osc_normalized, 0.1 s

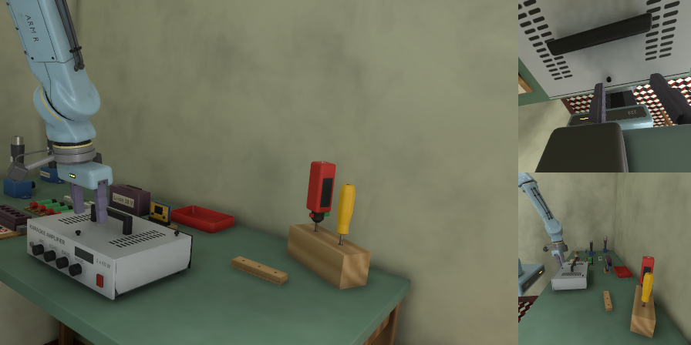R 389 3 125, 14 -1 -99, -2 -100 0, 58. Base. Camera -45 -663 352, 82 55 -18, 57 -82 10

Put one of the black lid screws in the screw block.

[-0.005, 0.005, -0.029, 0.000, 0.000, 0.000, -0.62, 0.000, 0.000, 0.000]
